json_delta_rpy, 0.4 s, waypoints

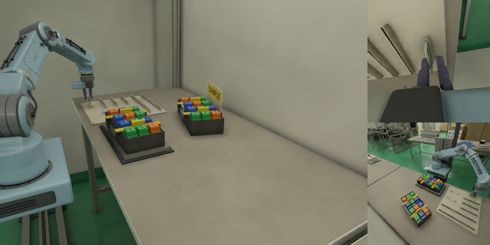R 358 591 51, 0 0 -100, -100 0 0, 15. Base. Camera 167 -788 441, 45 81 -38, 88 -48 1

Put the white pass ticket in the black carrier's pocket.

{"arm": {"grip": 0.00}, "base": {"forward": 0.0, "left": -0.1, "turn_left": 0.0}}
